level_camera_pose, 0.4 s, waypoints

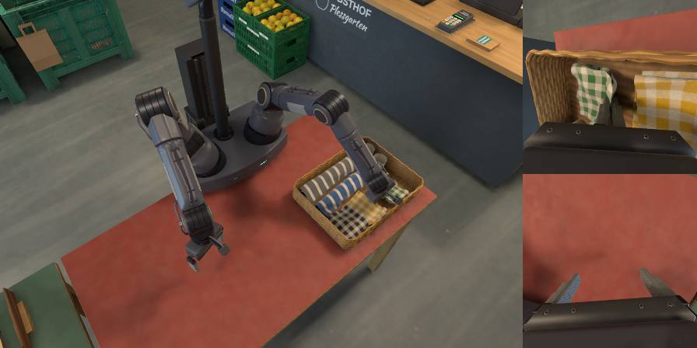R -178 1023 445, 0 100 0, -56 0 -83, 110. L 481 1184 764, 41 86 30, -70 50 -50, 3. Base. Camera 1216, -1 80 59, 100 1 0
R456756361500600500444500417110 L620796441541586530430550450003 B500500500

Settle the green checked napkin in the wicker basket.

L620796441541586530430550450014
